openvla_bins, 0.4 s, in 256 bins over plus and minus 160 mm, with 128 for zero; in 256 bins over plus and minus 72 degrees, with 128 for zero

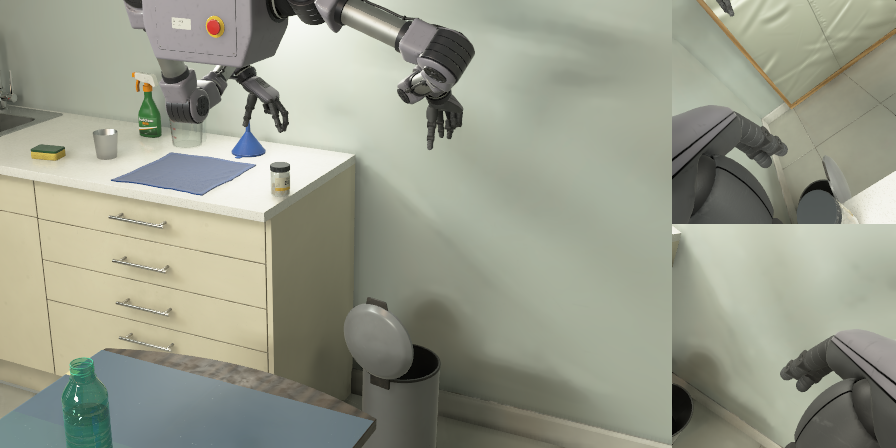R 261 -216 2476, -1 93 36, 43 -32 84, 96, tips 15 -12 123, 26 105 124, 5 106 125, -11 40 66, -27 38 59. L -207 -283 2788, 0 93 36, -92 -15 37, 96, tips 15 12 123, 26 -105 124, 5 -106 125, -11 -40 66, -27 -38 59. Base. Camera 1859, 1 -93 -36

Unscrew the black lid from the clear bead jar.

128 147 135 128 128 128 255 128 128 128 128 128 128 128 128 128 128 128 128 128 128 128 128 146 135 128 128 128 255 128 128 128 128 128 128 128 128 128 128 128 128 128 128 128 128 128 128
